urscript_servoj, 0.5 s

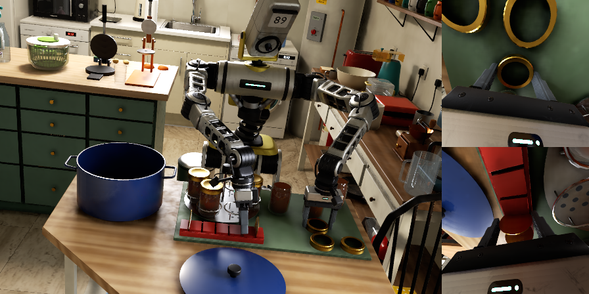R joints 84 1 -102 38 95 -63 -55, 628 -23 48, 21 14 -97, -98 -2 -22, 64. L joints 97 29 -125 71 -73 63 36, 540 221 27, 1 1 -100, 0 -100 -1, 72. Torso joints 447. Base. Camera 1859 -167 817, -92 4 -39, -1 99 12
servoj([1.4723, 0.0149, -1.7748, 0.6601, 1.6596, -1.1082, -0.9585]) # right
rq_move(105) # right
servoj([1.6966, 0.5136, -2.1844, 1.2435, -1.2714, 1.0930, 0.6260]) # left
rq_move(88) # left
set_torso([0.447])
set_base([0.000, 0.000, 0.0000])

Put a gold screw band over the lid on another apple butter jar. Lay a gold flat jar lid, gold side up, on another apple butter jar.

servoj([1.4789, 0.0177, -1.7718, 0.6673, 1.6591, -1.1142, -0.9542]) # right
rq_move(110) # right
servoj([1.7037, 0.5178, -2.1790, 1.2442, -1.2644, 1.1046, 0.6202]) # left
rq_move(107) # left
